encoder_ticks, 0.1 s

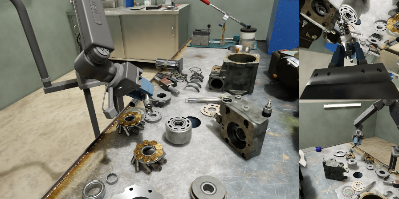R joints 4 29 102 53 70 6, 403 81 201, -5 76 -65, -64 -53 -56, 31. Camera 926 -94 490, -82 29 -50, 37 92 -7
2094,2378,3203,2653,2845,2114,31

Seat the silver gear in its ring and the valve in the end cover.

2075,2375,3211,2726,2841,2191,0
